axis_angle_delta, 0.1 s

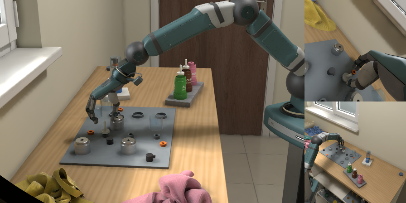R 707 -210 873, 0 0 -100, 95 -33 0, 40, tips 15 19 124, 24 74 126, 6 74 126. Base. Camera 1145 991 1411, -42 -83 -35, -89 46 -1

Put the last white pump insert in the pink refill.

position: 0.0 0.0 -2.4; rotation: -0.19 0.76 -0.62 0.1; gripper: 4.0; thumb: 0.0 0.0 0.0; index: 0.0 0.0 0.0; middle: 0.0 0.0 0.0
base: 0.0 0.0 0.0
